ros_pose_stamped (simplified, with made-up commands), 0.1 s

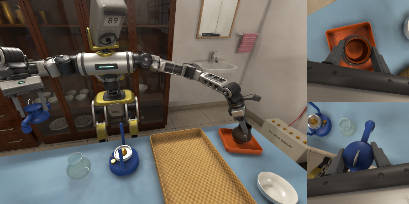R 386 -247 283, 44 24 -86, 47 -88 0, 56. L 460 666 120, 37 40 -84, 73 -68 0, 57. Base. Camera 889 99 581, -84 18 -51, 20 98 1
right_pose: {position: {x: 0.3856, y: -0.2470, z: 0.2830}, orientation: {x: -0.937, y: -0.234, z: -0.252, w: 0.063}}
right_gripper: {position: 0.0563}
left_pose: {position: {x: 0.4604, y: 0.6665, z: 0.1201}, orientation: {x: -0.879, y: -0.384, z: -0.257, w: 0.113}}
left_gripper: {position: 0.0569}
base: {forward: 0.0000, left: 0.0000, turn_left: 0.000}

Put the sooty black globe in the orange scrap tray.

right_pose: {position: {x: 0.3854, y: -0.2471, z: 0.2833}, orientation: {x: -0.937, y: -0.233, z: -0.253, w: 0.063}}
right_gripper: {position: 0.0461}
left_pose: {position: {x: 0.4606, y: 0.6665, z: 0.1031}, orientation: {x: -0.880, y: -0.384, z: -0.258, w: 0.113}}
left_gripper: {position: 0.0508}
base: {forward: -0.0002, left: 0.0000, turn_left: 0.000}
